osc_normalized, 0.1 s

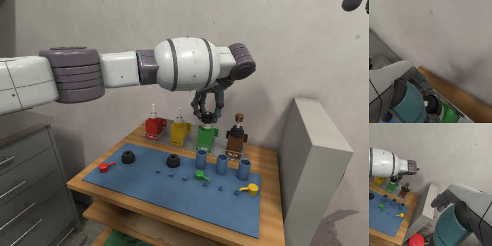R 521 -330 509, 0 0 -100, 100 0 0, 119, tips 21 -14 152, 30 130 154, 6 130 155. L 938 -33 153, 0 -1 -100, -31 -95 1, 41, tips 21 -26 153, 31 -86 155, 6 -87 155. Camera 255 -270 472, 80 40 -44, 46 -89 2

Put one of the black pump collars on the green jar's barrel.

[0.000, 0.000, 0.000, 0.000, 0.000, 0.000, -1.00, 0.000, 0.000, 0.000, 0.000, 0.000, 0.000, 0.000, 0.000, 0.000, -0.002, 0.001, -0.004, 0.000, 0.000, 0.000, 0.56, 0.000, 0.000, 0.000, 0.000, 0.000, 0.000, 0.000, 0.000, 0.000]
